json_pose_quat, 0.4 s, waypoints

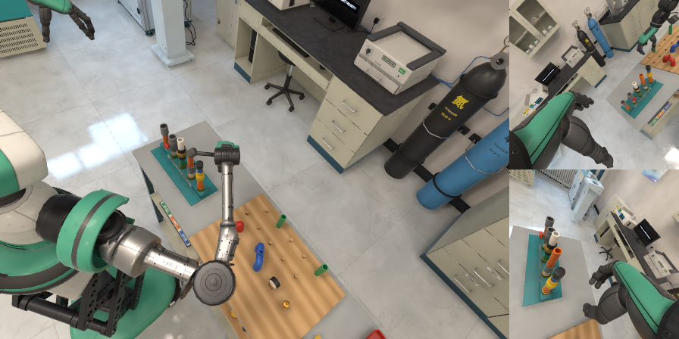R 405 -384 284, 2 1 -100, 96 26 2, 37, tips 15 21 124, 24 73 125, 6 73 125, -10 41 65, -22 39 59. L 480 133 566, 0 0 -100, -62 78 0, 96, tips 15 12 123, 21 -106 124, 4 -106 125, -13 -107 122, -28 -104 102. Base. Camera -155 -541 1111, 57 4 -82, 27 -95 15
{"right": {"position": [0.405, -0.384, 0.284], "rotation": [0.006, 0.607, 0.795, 0.011], "gripper": 0.037, "thumb": [0.015, 0.021, 0.124], "index": [0.024, 0.073, 0.125], "middle": [0.006, 0.073, 0.125], "ring": [-0.010, 0.041, 0.065], "little": [-0.022, 0.039, 0.059]}, "left": {"position": [0.480, 0.133, 0.566], "rotation": [0.000, -0.329, 0.944, 0.000], "gripper": 0.096, "thumb": [0.015, 0.012, 0.123], "index": [0.021, -0.106, 0.124], "middle": [0.004, -0.106, 0.125], "ring": [-0.013, -0.107, 0.122], "little": [-0.028, -0.104, 0.102]}, "base": [0.000, 0.000, 0.000]}

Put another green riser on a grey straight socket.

{"right": {"position": [0.391, -0.523, 0.217], "rotation": [0.002, 0.650, 0.760, 0.003], "gripper": 0.036, "middle": [0.006, 0.072, 0.125], "ring": [-0.010, 0.040, 0.066], "little": [-0.021, 0.040, 0.059]}, "left": {"position": [0.480, 0.133, 0.565]}}
